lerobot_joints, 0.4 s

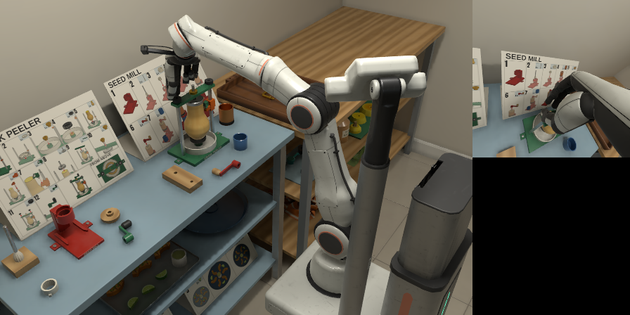R joints -1 12 70 -43 77 27, 718 -36 251, 11 9 -99, 75 -66 2, 18, tips 33 56 172, 33 95 178, 9 96 178, -14 57 93, -30 55 84. Torso joints 335. Base. Camera -325 853 985, 53 -60 -59, -77 -64 -4
{"j1.pos": -1.1, "j2.pos": 12.0, "j3.pos": 70.4, "j4.pos": -43.3, "j5.pos": 76.6, "j6.pos": 27.3, "grip.pos": 13, "thumb_x.pos": 33.0, "thumb_y.pos": 55.9, "thumb_z.pos": 171.7, "index_x.pos": 33.4, "index_y.pos": 95.3, "index_z.pos": 177.9, "middle_x.pos": 8.7, "middle_y.pos": 95.5, "middle_z.pos": 177.7, "ring_x.pos": -13.8, "ring_y.pos": 57.1, "ring_z.pos": 93.5, "little_x.pos": -29.9, "little_y.pos": 55.2, "little_z.pos": 84.2, "t1.pos": 334.6, "forward.pos": 0.0, "left.pos": 0.0, "turn_left.pos": 0.0}

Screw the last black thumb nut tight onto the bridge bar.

{"j1.pos": -1.2, "j2.pos": 14.1, "j3.pos": 68.2, "j4.pos": -43.2, "j5.pos": 77.4, "j6.pos": 25.8, "grip.pos": 33, "thumb_x.pos": -3.9, "thumb_y.pos": 29.2, "thumb_z.pos": 174.0, "index_x.pos": 34.2, "index_y.pos": 94.6, "index_z.pos": 178.6, "middle_x.pos": 8.7, "middle_y.pos": 95.6, "middle_z.pos": 177.7, "ring_x.pos": -13.7, "ring_y.pos": 57.4, "ring_z.pos": 93.1, "little_x.pos": -29.4, "little_y.pos": 55.1, "little_z.pos": 84.2, "t1.pos": 334.1, "forward.pos": -1.2, "left.pos": -0.2, "turn_left.pos": -0.1}
